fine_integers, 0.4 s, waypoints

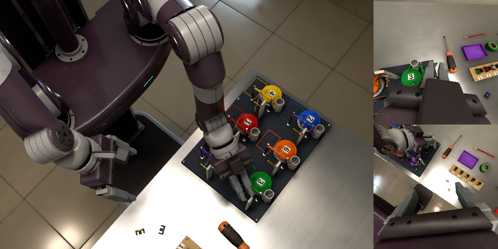R 324 -159 301, 33 28 -90, 69 -73 3, 94. L 525 17 105, 73 -28 -62, -35 -94 0, 14. Base. Camera 616 -226 1121, -30 27 -92, 76 65 -6
32446,-15884,30064,-27249,-10907,-6351,9400,52502,1747,10502,26542,-4797,12805,1386,0,0,0

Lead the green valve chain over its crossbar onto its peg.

32454,-15890,30062,-27254,-10913,-6361,9400,51926,1648,11427,26563,-4919,12653,1386,-1,-8,-2
